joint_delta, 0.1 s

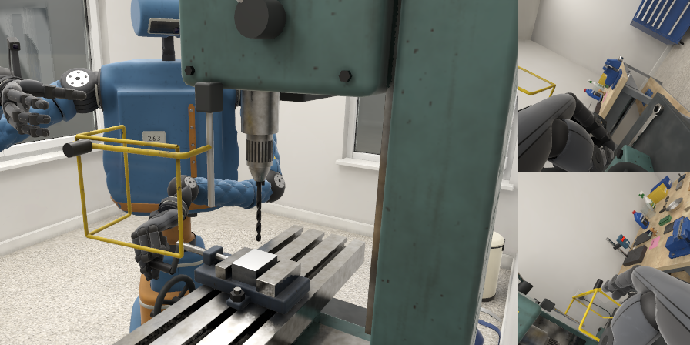R joints 48 53 -23 119 -120 48 -73, 564 -196 1272, 33 94 -12, 93 -34 -14, 96, tips 17 -13 122, 29 106 124, 6 107 125, -18 107 121. L joints 38 7 -57 92 -14 -52 23, 577 -58 935, 60 4 -80, -63 63 -45, 0, tips 16 -42 122, 24 -50 124, 6 -45 63, -14 -43 57. Torso joints 411. Camera 1379 -16 1356, -94 20 -26, 21 98 1

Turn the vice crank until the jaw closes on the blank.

R500500500501499500501500 L461555505591500477496500t505485494i499517492m500500500r500500500
